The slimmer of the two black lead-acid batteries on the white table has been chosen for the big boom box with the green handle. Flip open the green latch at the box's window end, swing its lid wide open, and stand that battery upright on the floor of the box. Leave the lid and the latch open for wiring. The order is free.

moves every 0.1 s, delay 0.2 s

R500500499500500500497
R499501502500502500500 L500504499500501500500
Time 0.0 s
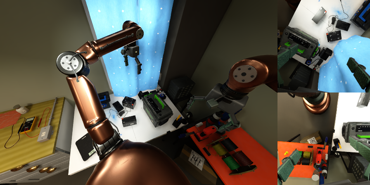C548 R577603301500600500434500575138e613553223 L488603403500600500434500575138e428557340

R498504507500505501491 L499512497500504500496
R496508514500509502500 L498525496500507499500
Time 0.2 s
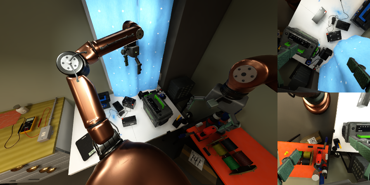C548 R577603301500600500434500576138e613553223 L488604403500600500434500575138e429557340

R495512521501513502485 L497538495500511499494
R493516527501517503500 L497550493499514499500
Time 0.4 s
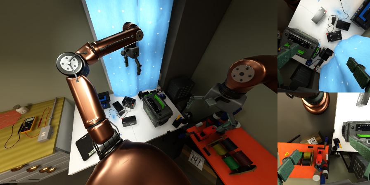C548 R577604302499600500437499578135e613554224 L488606403500600500436500577134e427558341

R492518532501520503491 L497557491499517499497
R492520533501521503500 L497560490499518498500
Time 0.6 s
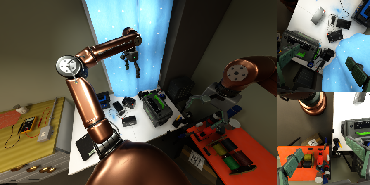C548 R576606306498600501444498583122e612554227 L487613402501600500442501581131e423563342

R492520534501522503489 L499561490500518498497e473587529
R491520533501522503500 L499562491500518498500e480587524
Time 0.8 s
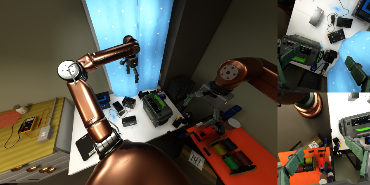C548 R574610312496600501455497589116e611556231 L487624400501600499451501587128e418571345

R491519534501522504490 L498562492500518498496e484567511
R493519533502522504500 L500558493499519498500e489545504
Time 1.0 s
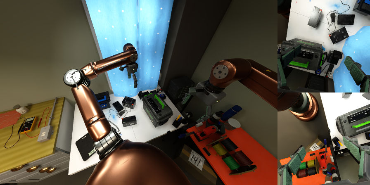C548 R573613318494600502468496595108e610557235 L487635399503600499461502592125e413586351

R492519532502522504489 L503553497499520498497e494526501
R492520533502521503500 L507547502500521499500e499514502
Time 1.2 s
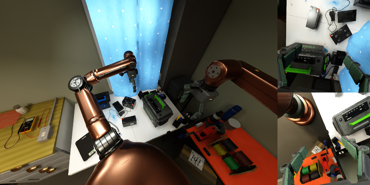C548 R571617324492600503482496598102e608559239 L487646397504600499472502596121e410600354

R492520533501521503489 L511540507500521498500e505507505
R492520534501521503500 L515533512500521498500e510509509
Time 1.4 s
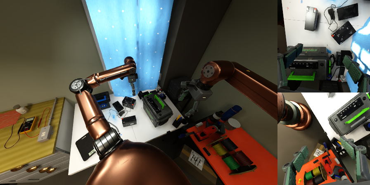C548 R570620330490599505495494600095e606561244 L487656397504600497485503599119e408606354

R492519533502522504490 L517527515500521498496
R492519533502522504500 L520522517500521498500
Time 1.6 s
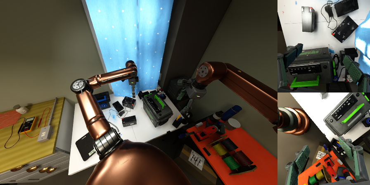C548 R568624336489599506509494599087e603563248 L489663398505600496498504600119e409607355

R493519533502522503489 L522518520500521498497
R492520534501522503500 L524514522500521498500
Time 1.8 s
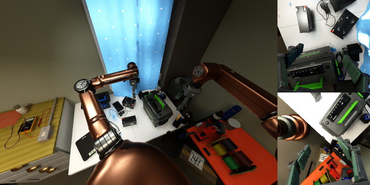C548 R567628343488599509522494597081e601566252 L492668401505600495511504599115e412610357

R491520534501521503489 L525512523500521498500
R491521533501521504500e482516520 L526510524501521498500
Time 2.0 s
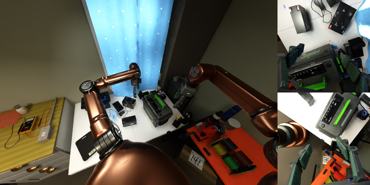C548 R565631349487599511536494593073e598568256 L496671405506600494525504597113e416616360

R492523532502522504491 L526509525501521498496
R493526530502522503500 L526509525501521498500
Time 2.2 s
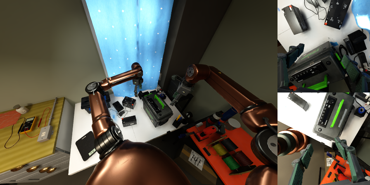C548 R564635355487598512548495588066e595572261 L501673409506600493537504593113e422622364

R493529529502522503492 L526511525500521498497
R493534528501522503500 L526515525500521498500e536510511
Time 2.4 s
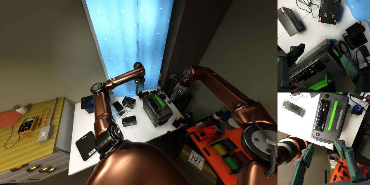C548 R562639361486598515560496580060e591575265 L505675414507599492549504587109e428626367

R492538527501522503494 L526518524501521498500
R493543523501521503500 L525522524501521498500
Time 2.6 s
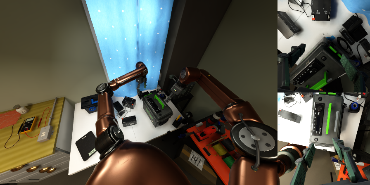C548 R561645366487598517570497571054e589578268 L510677419507599490561504579107e435629369

R493545519502519503500 L525526523501521497496
R495541513502515502500 L524531522501520498500
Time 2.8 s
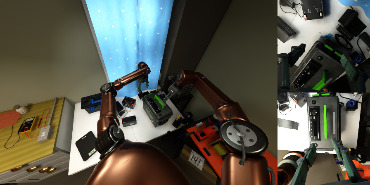C548 R560652371487597519579498561051e585583271 L515680423506599489571503571106e442631371

R497532509501511502500 L522534520501518498500
R499519504501506501500 L517531516501515498500
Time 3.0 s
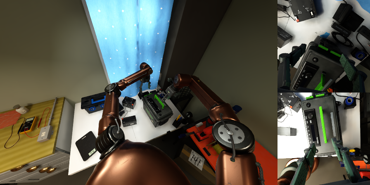C548 R559660374488597521586499551051e583589274 L519685427507599488580502560102e450633373

R499509501 L512525511501510499500
L507516506501506499500
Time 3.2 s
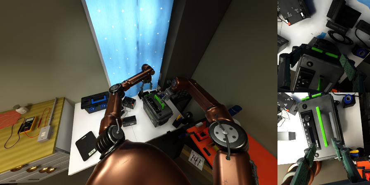C548 R558665376488597522589500545051e583592275 L523691431506599487586501551103e457636373

R500500499
hold
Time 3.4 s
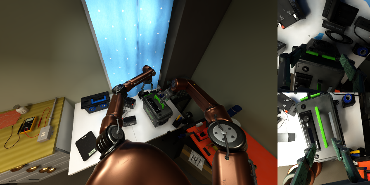C548 R558667376488597523589500545051e583593275 L525696433506599487589501546103e462637373

hold
hold
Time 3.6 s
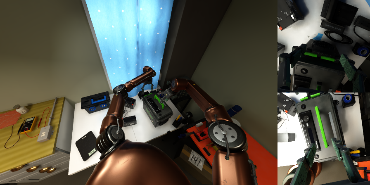C548 R558667376488597523589500545051e583593276 L526697433506599487590500544103e464638373

hold
hold
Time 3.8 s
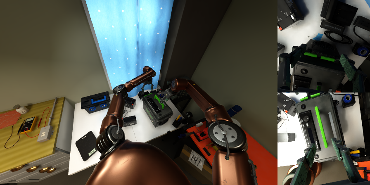C548 R558667376488597523589500545051e583593276 L526697433506599487590500544103e464638373

R500499499
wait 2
R500505500500501500496 L500506499
R500512501500501500491 L501514499
R499520503 L501525499
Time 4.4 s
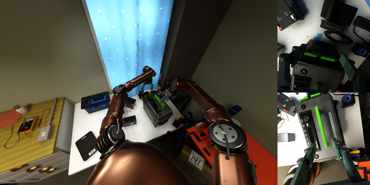C548 R558667376488597523589500545051e583593276 L526697433506599487590500544103e463638373

R499523504500500500491 L502530499500500500496
R499522504 L503530497
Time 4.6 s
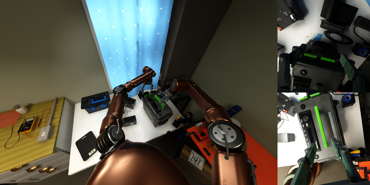C548 R558669376489597523590500544045e583594276 L526699433506599487590500545102e464639373

R499521503500500500494 L503527496501500500491
R499518503 L503520494
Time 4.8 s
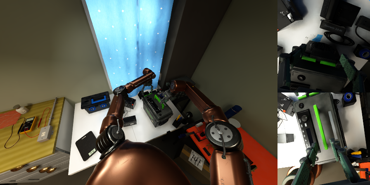C548 R558673377489597523590500544038e582597277 L526704433506599487590500544103e464641372

R499516503500500500495 L504513493
R498514502 L503506495
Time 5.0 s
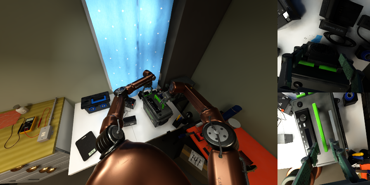C548 R557677378488597523590500544033e581600277 L526710432506599487590500544094e465644372

R499512502
hold
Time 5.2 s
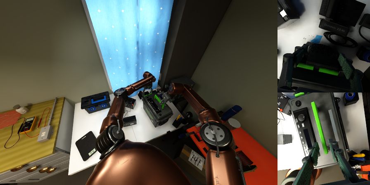C548 R557680378488597523590501544029e580603278 L527713431506599488590500544094e464645371

R500504500
hold
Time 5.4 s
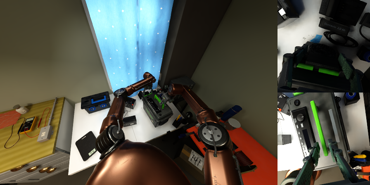C548 R557682379488597523590501544028e579605279 L527713431506599488590500544094e464646371

R501500499501500500472 L500499500500500500474
R500499499
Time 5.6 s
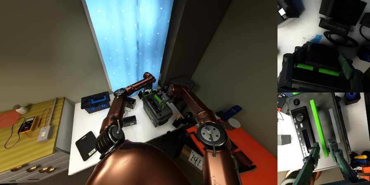C548 R557683379488597523590500544028e579606279 L528713431506599488590500544094e464646371

hold
L500499499
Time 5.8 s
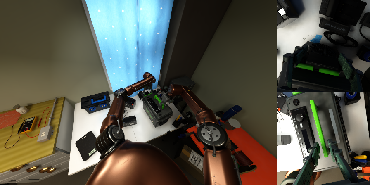C548 R557683379488597523590500544028e579606279 L527713431506599488590500544094e464646371

hold
hold
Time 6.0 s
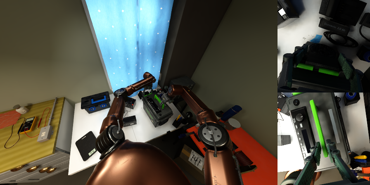C548 R557683379488597523590500544015e580605279 L527713431506599488590500544093e464646371

hold
hold
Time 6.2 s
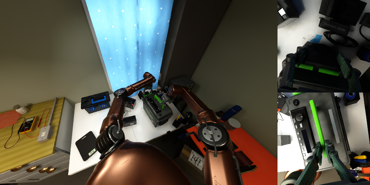C548 R557683379488597524590500544011e580605278 L527713431506599488590500544082e464646371

hold
hold
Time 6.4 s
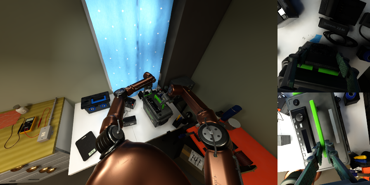C548 R557683379488597524590500544011e580605278 L528713431507599488590499545079e464646371

hold
L499499500502500502500
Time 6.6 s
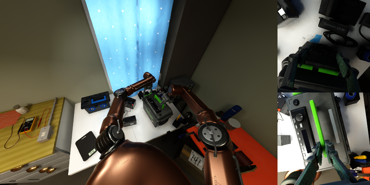C548 R557683379488597524590500544010e580605278 L528713431507599488590499545079e464646371

L498499501505500503500
L497498503510500505500
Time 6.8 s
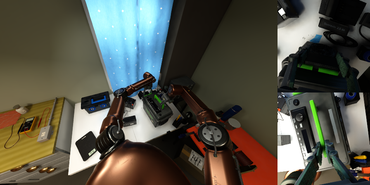C548 R557683379488597524590500544010e580605278 L527713431507599488589499545079e464646371

R500500498 L496497506514500507500
L495496508517500509500
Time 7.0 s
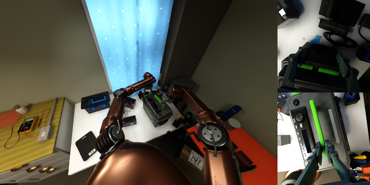C548 R557683379489597524590500544010e580605279 L527713431505599491589500545079e463646371

L494495511519500510500
L493494511519500510500
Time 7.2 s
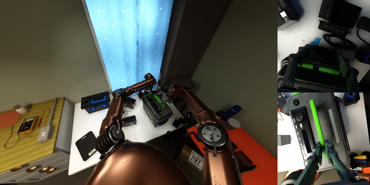C548 R557683379488596524590500544010e579605279 L527713431501600499590500544079e461646371

L496494507516500508500
L497496504511500506500
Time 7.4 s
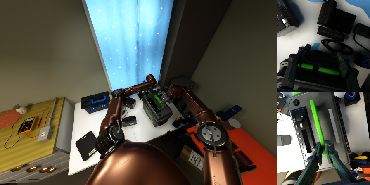C548 R557683379488596524590500544010e580605278 L527712433495599511590500544079e459646371

hold
L498499503
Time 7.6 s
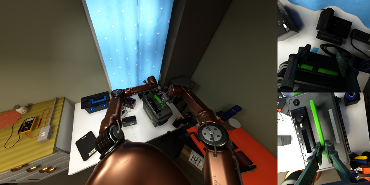C548 R557683379488596524590500544010e580605279 L526711434490597521590500544079e458646371

L498499502
hold
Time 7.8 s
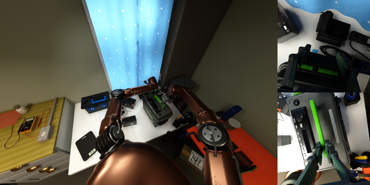C548 R557683379488596524590500544010e580605279 L526711434489597524590500544079e458647370

hold
hold
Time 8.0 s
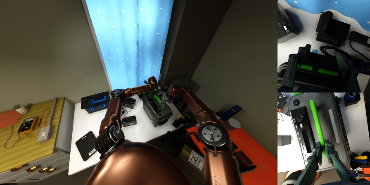C548 R557683379488596524590500544010e580605279 L526711434489597523590500544079e458646371

L498498502500500500506
L498497503
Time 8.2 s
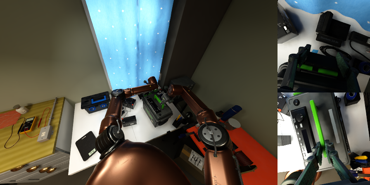C548 R557683379488596524590500544010e580605278 L526711434489597523590500544079e458646370

L497493505
L497489506
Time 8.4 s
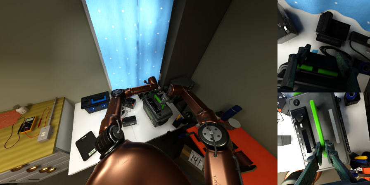C548 R557683379488596524590500544010e580605278 L526711435489597523590500544079e458646371

L497486506
L498483504
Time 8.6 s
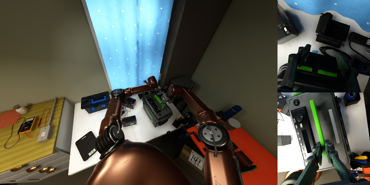C548 R557683379488596524590500544010e580605278 L525710436489597523590500544079e458646371

L499483502
L501484500500500500522
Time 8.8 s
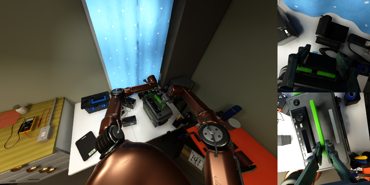C548 R557683379488596524590500544010e580605278 L524708437489597524590500544079e458645371

L502489498
hold
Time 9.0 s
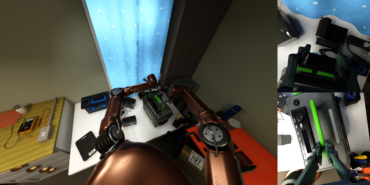C548 R557683379488596524589500545010e581605278 L524705438488596524590500544080e457644371

hold
hold
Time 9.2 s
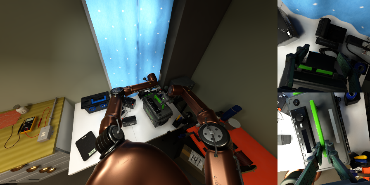C548 R557683379488596523590500545010e580605279 L524703438489596524590500544090e457643372

hold
L500499500
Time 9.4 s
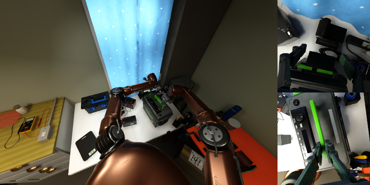C548 R557683379488596524590500545010e580605278 L524703438489596524590500544102e457643372

L497495506
L492491513
L482484518500498500500
